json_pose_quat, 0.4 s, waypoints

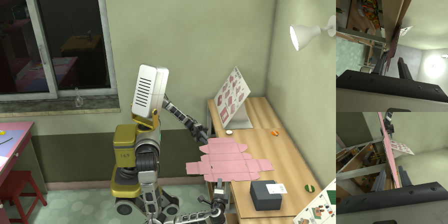R 402 -179 13, 21 98 0, 0 0 100, 36. L 382 204 11, 40 -92 0, 0 0 100, 34. Base. Camera 169 -1349 1121, -1 87 -50, 100 -2 -4
{"right": {"position": [0.402, -0.179, 0.013], "rotation": [0.074, 0.074, 0.702, 0.705], "gripper": 0.036}, "left": {"position": [0.382, 0.204, 0.011], "rotation": [0.692, 0.692, 0.147, 0.144], "gripper": 0.034}, "base": [0.000, 0.000, 0.000]}

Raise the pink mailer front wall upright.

{"right": {"position": [0.406, -0.159, 0.011], "rotation": [0.073, 0.075, 0.704, 0.702], "gripper": 0.033}, "left": {"position": [0.397, 0.170, 0.013], "rotation": [0.691, 0.693, 0.148, 0.144]}, "base": [0.000, 0.000, 0.001]}
